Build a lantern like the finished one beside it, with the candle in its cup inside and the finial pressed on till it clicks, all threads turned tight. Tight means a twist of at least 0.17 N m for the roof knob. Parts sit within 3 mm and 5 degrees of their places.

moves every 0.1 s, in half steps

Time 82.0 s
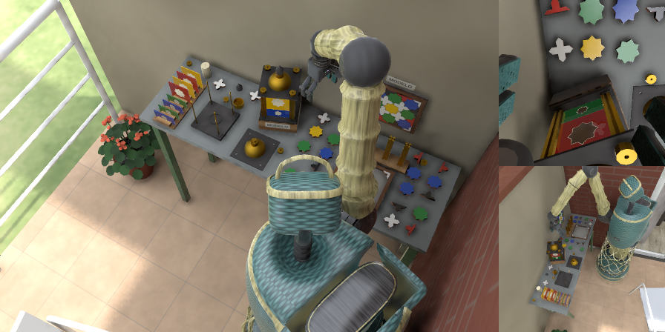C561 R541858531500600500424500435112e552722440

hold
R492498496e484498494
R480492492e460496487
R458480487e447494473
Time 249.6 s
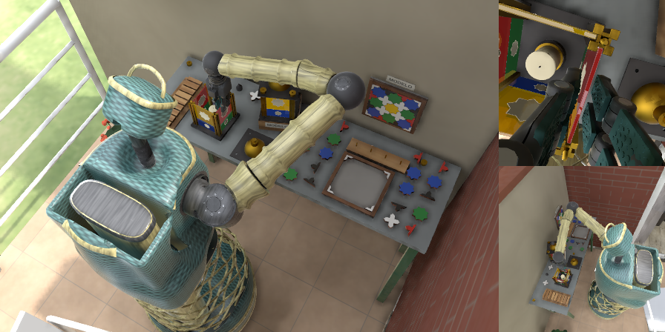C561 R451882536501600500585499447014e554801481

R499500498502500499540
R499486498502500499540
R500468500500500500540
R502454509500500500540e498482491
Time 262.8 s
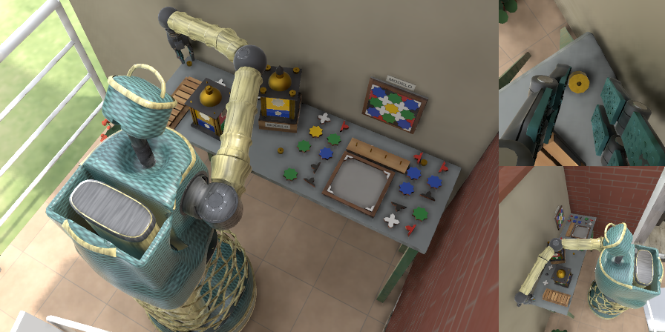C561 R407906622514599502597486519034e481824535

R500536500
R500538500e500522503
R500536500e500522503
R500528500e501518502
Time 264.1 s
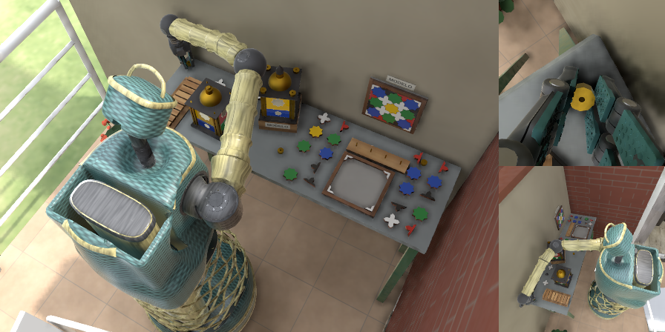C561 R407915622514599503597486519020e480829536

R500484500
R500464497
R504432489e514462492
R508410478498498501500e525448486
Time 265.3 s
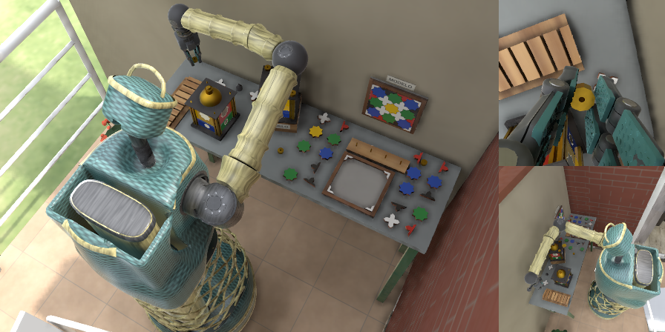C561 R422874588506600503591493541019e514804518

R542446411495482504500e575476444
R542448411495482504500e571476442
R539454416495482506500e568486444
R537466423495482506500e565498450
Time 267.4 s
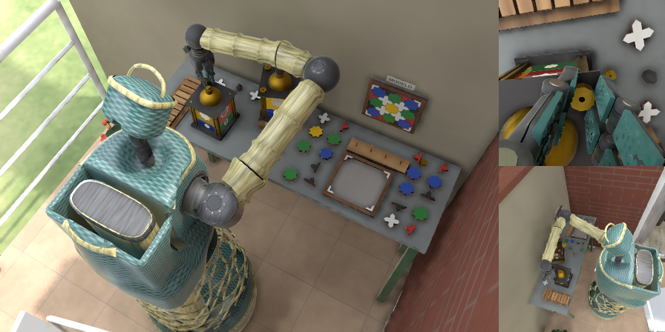C561 R435875563500600500582500557020e538805502

R500504500500544500507
R500504500500586500500e492472493
R500504500500602500500
R500504500500604500500e488462491
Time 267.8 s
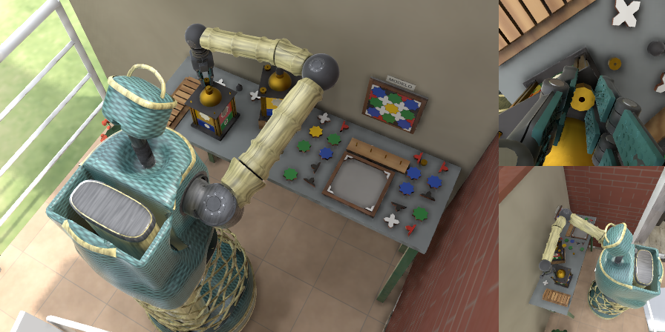C561 R435875563500600500598500520020e537800501

R500504500500606500500e487464493
R500504500500606500500e487464493
R500504500500606500500
R500504500500608500500e480456490
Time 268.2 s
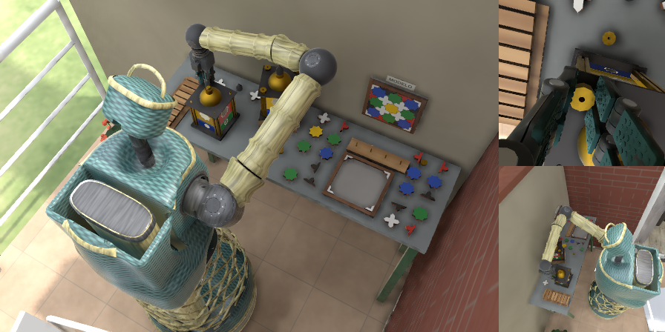C561 R435875563500600500577500436020e534791499

R500504500499610498500e478458492
R500504500499608498500
R499504498500608500500e473450488
R499504498500610500500e471454489
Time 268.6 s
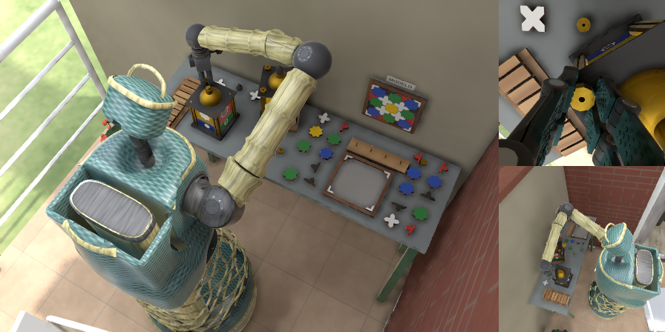C561 R435875563500600500506500400020e529781496

R500504500499610498500
R499504498499610498500e462446487
R499504498499610498500
R499504498500612500500e453444486
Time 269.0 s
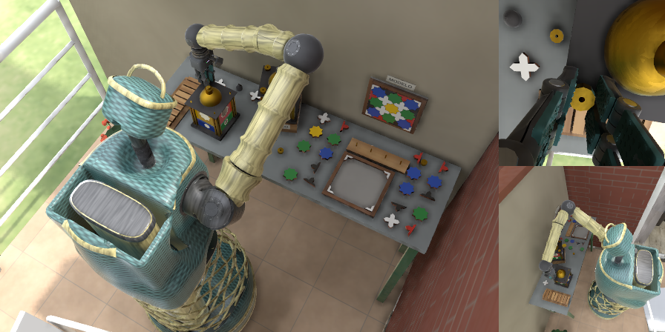C561 R435875563500600500431500428020e521770493

R499504498499614498500
R499502498499614498500e442440484
R499502498499614498500
R499502498500614500500e430442481
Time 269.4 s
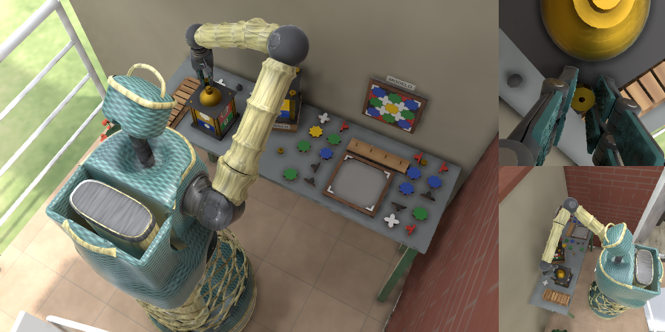C561 R435875563500600500400500504020e509757489

R499502498500616497500e424444481
R499502498499616498500
R499502498499616498500
R499502498500614497500e403450479
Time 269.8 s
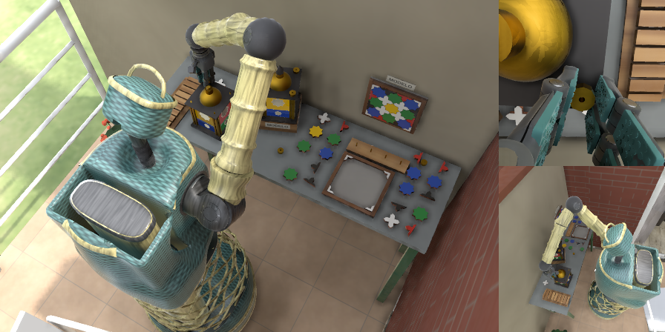C561 R435875563499600500439500579020e492745485

R499502498500614497500
R499502498500614500500
R499502498499616498500e397468482
R499502498499616498500
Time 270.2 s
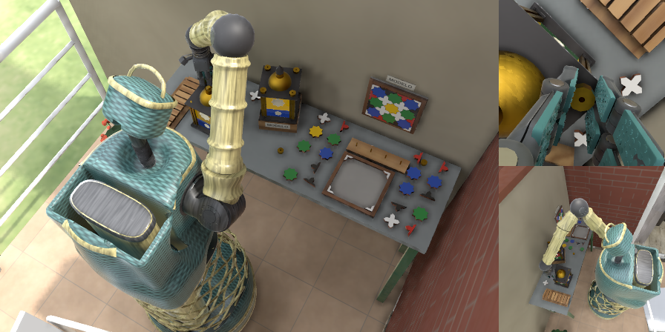C561 R435875563500600500520500598020e471737481

R499502498499614498500e392480482
R499502498500604497500
R499502498500596497500e431492490
R499502498499572498500e468498497
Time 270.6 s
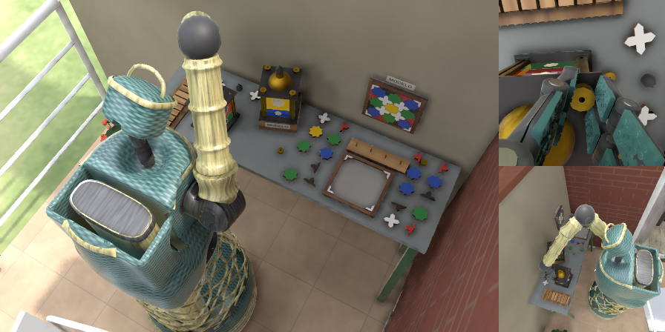C561 R435875563500600500579500561020e452734477

R500502500500534500500
hold
hold
R500502500500498500510
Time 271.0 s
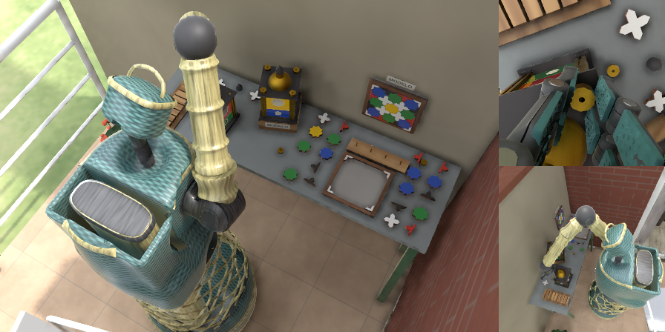C561 R435875563500600500591500541020e450734477

R499502498500498500508
R499502498
hold
R500500500500492500500
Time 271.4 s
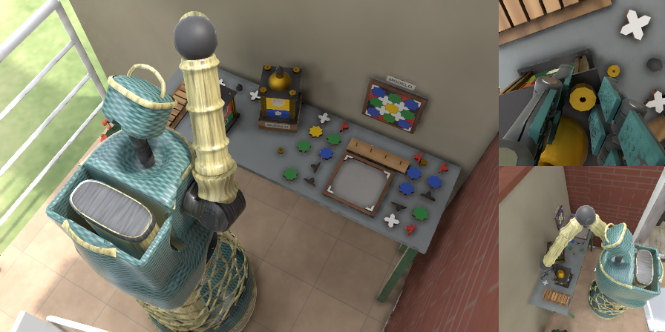C561 R434875562500600500591500542028e451734477

R500490500500454500500
R500482500500414500500e582502502
R502486499500394500500e606510509
R503496500500390500500e604520516
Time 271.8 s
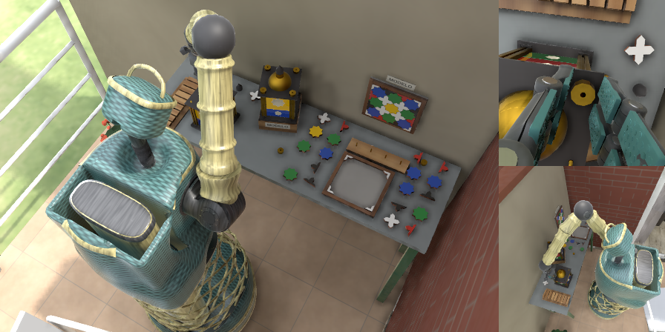C561 R434872562500600500565500576028e465735478

R498502501500390500500
R497502500500390500500e598534522
R500502500500390500500
R503502500500392500500e594546523
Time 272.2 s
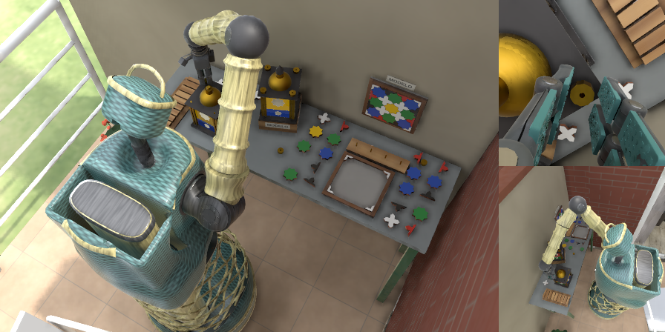C561 R435872562500600501478500597028e486741482

R500502500498392501500
R497502500500390500500e584554523
R498502501500392500500
R500504500499392498500e571558523
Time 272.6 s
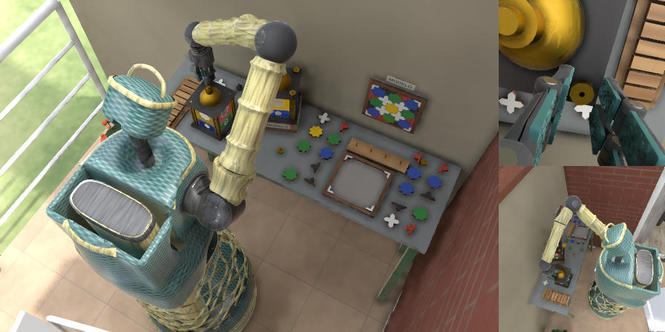C561 R435872562500600500419500559028e504752486

R500502500499392498500
R500504500500390500500e562560520
R499502498500390500500
R499502498500390500500e550560519
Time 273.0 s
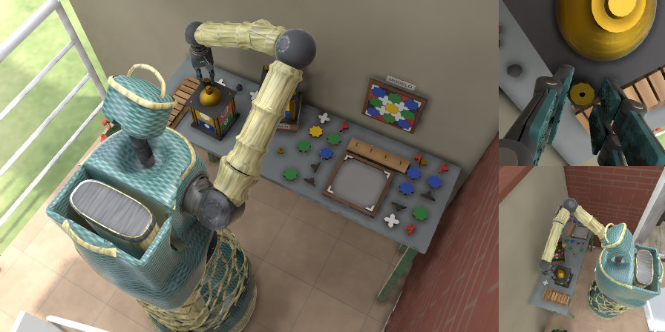C561 R435872562500600500404501471028e517764491

R497502500500390500500
R500504500500392500500e542558518
R500502500500392500500
R500502500499390498500e534556517
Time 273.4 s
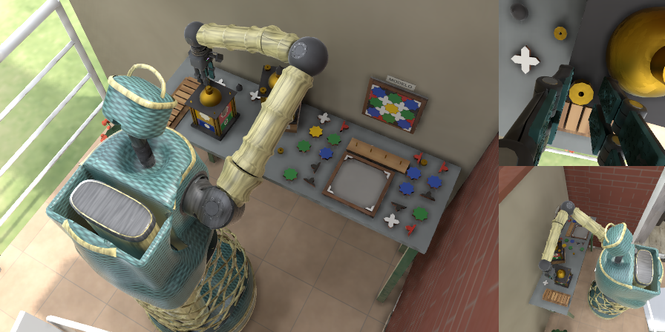C561 R435872562500600500456500410028e527777494

R500502500499390498500
R498504501500390500500e527552515
R498502501500392500500e525552513
R500502500500392500500
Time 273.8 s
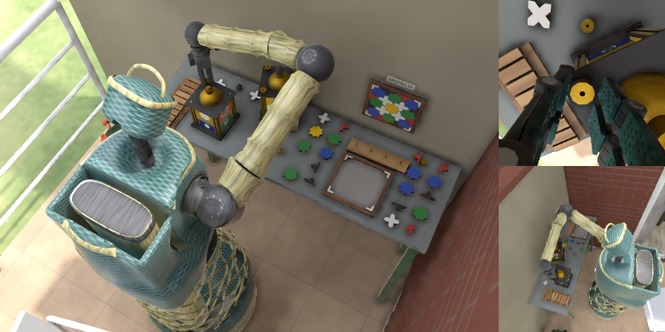C561 R435872563500600500536500407028e532788498

R499502498500392500500e519544511
R499502498500394500500
R500504500499396498500e514544512
R500502500499396498500
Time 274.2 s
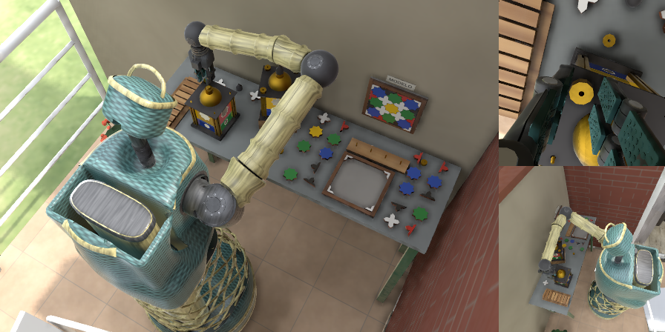C561 R435872562501600500592500460028e536797500

R500504500500394500500e515544509
R498502501500396500500
R499510498500396500500e510542510
R498520501500396500489e509546511
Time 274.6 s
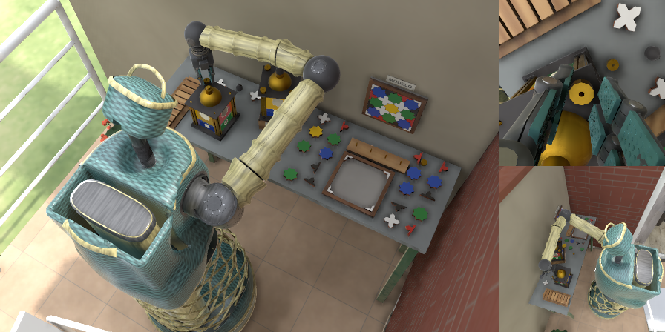C561 R435873562500600500593500537028e538806502

R500520500500422500500e506536508
R500510500500464500500
hold
hold
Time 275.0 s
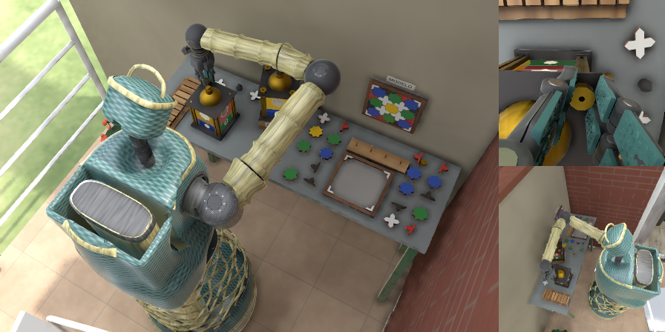C561 R435875563500600500574500567021e539810503

R500504500500528500495
R500504500500570500500e495480497
R500504500500598500500
R500504500500606500500e491466495
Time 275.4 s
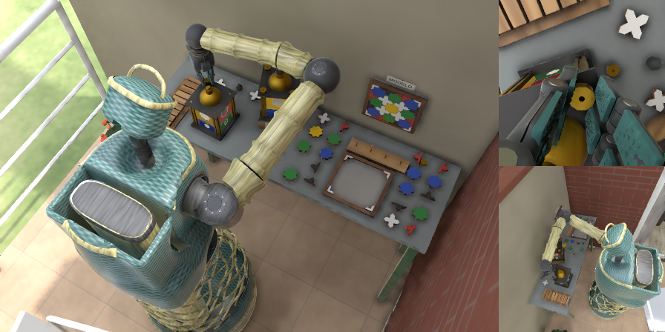C561 R435875563500600500595500530021e538806502

R500504500500606500500e491468495
R500504500500606500500e489466493
R500504500500608500500e487462493
R500504500499606498500e487462493
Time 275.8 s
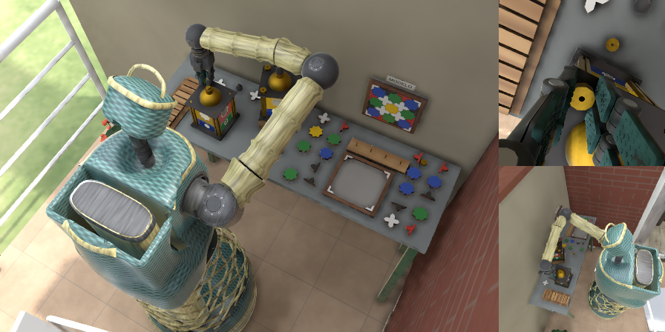C561 R435875563500600500588500453020e536799500

R500504500499604498500
R499504498500606500500e483458491
R499504498500606500500
R500504500499606498500e478456492
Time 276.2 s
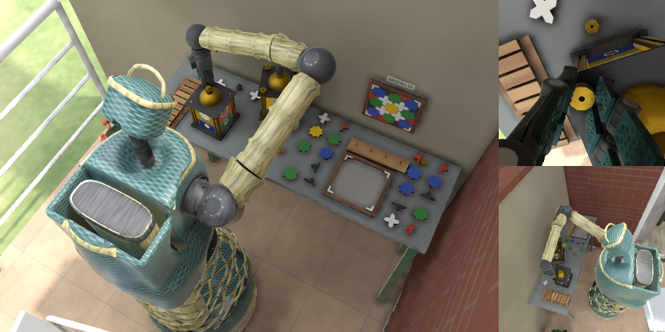C561 R435875563500600500529500404020e533789498

R500504500499608498500e475456491
R500504500499610498500e474452490
R499504498500612500500
R499504498500610500500e467448487
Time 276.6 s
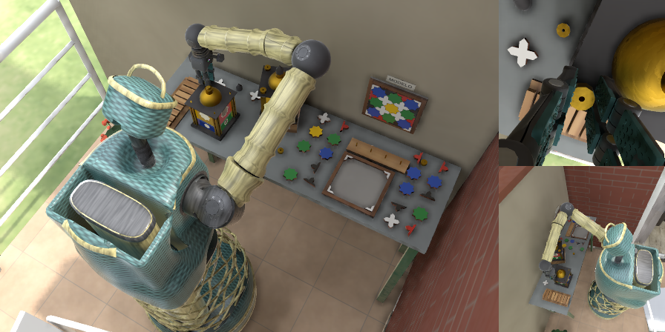C561 R435875563500600500450500413020e527779495

R499504498499610498500
R500504500499610498500e459448486
R499504498499610498500
R499504498499610498500e451444485
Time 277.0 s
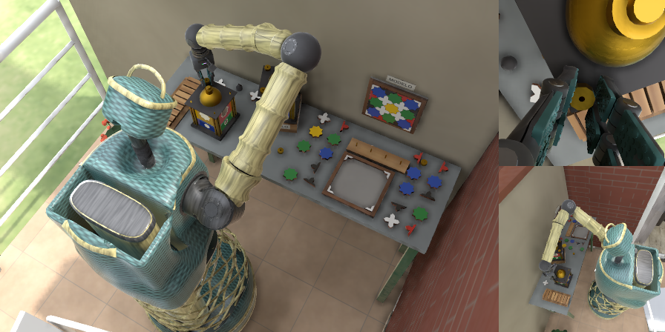C561 R435875563500600500402500478020e519767492

R499504498499610498500
R499504498499610498500e439442484
R499504498500610497500e435444482
R499504498500610497500
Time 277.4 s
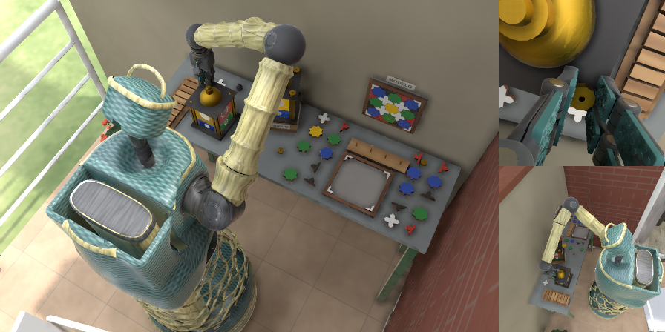C561 R435875563500600500417500556020e507756489

R499504498500610500500e421444480
R499504498499610498500e420448482
R499504498499610498500
R499504498499610498500e406454480
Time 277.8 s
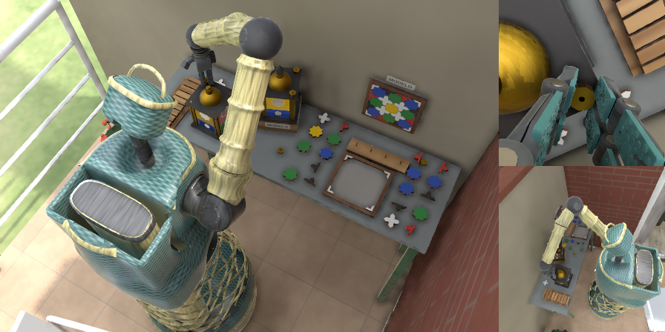C561 R435875563499600500485500599020e490744484

R499504498500610497500e404460481
R499504498499610498500
R499504498499610498500e397470482
R499504498499610498500
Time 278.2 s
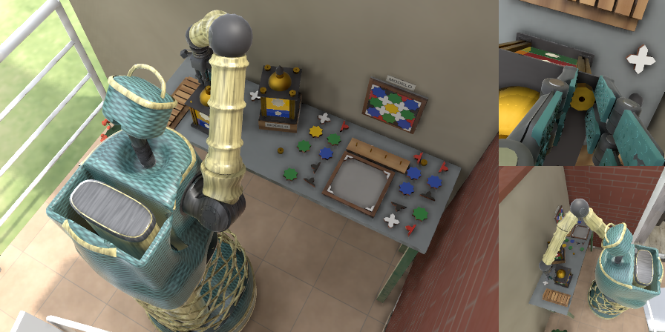C561 R435875563499600500554500584020e470737480

R499502498500600497500e402482485
R499502498500560497500
hold
R500502500500502500500
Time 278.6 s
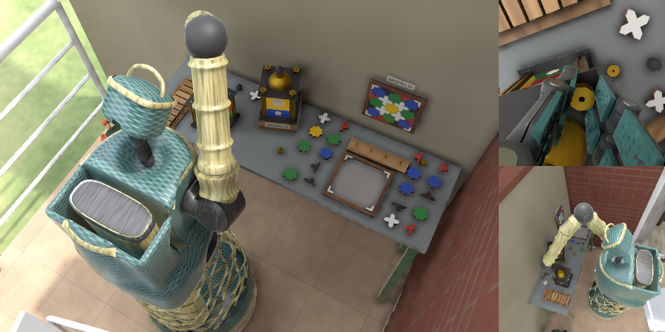C561 R435875563500600500591500541020e457734478

hold
R500502500500500500510
R500502500500498500508
hold
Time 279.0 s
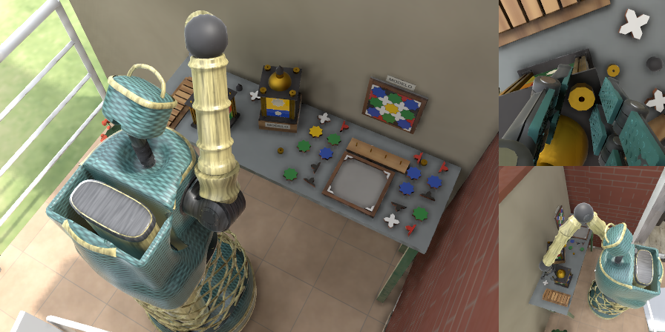C561 R435875563500600500591500540028e457734478

hold
R499500498500490500500
R499490498500450500500
R500484500500410500500e582508504
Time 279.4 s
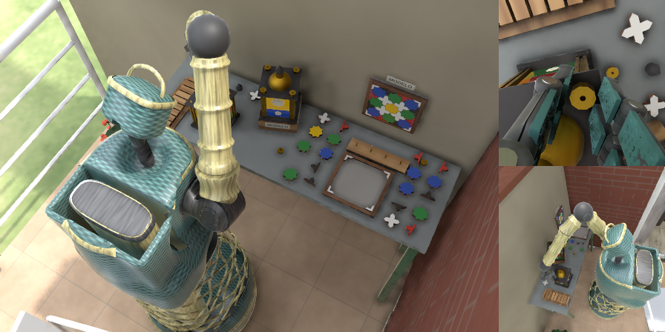C561 R434874562500600500584500555028e461735478

R503488500500394500500e600518511
R501498502500392500500e600528518
R497502500500390500500
R497502500500390500500e596540522
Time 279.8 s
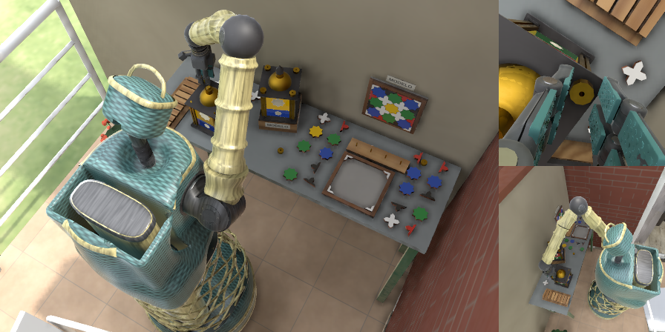C561 R435872563500600500518500598028e482740481

R500502500500390500500
R500504500500390500500e590552524
R500504500499392498500
R500502500499390498500e577558524
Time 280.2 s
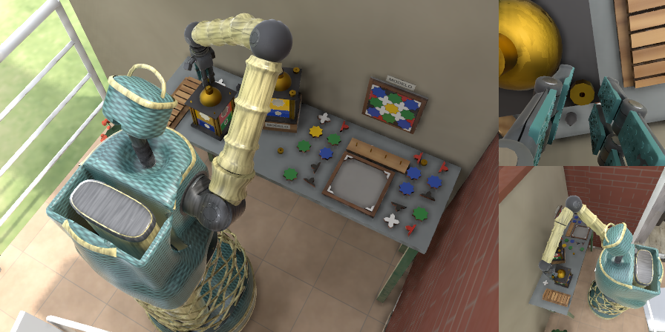C561 R435872563500600500440500580028e501750486

R499502498498390501500
R500502500498392501500e567560521
R500502500500390500500
R497502500500390500500e553560519
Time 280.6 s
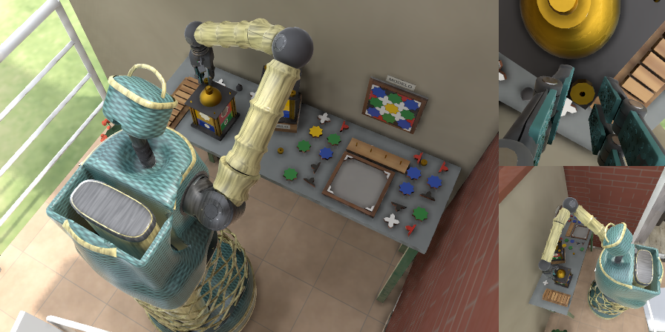C561 R435872563500600500402500521028e515762490

R497502500500392500500
R500504500500390500500e545560518
R500502500500390500500
R500502500500390500500e536556517
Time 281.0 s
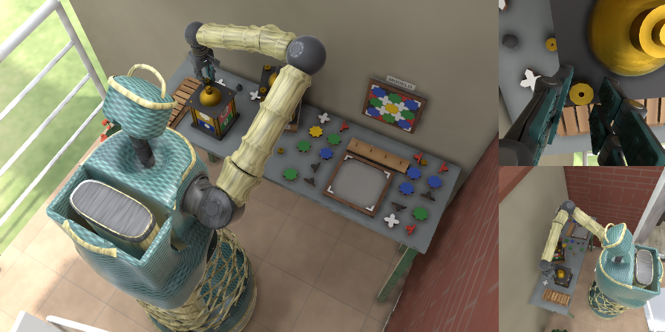C561 R435872562500600500425500434028e525775494

R498502501500390500500e534556517
R500504500500390500500e528554516
R500504500500390500500e524550514
R499502498500390500500e523548513
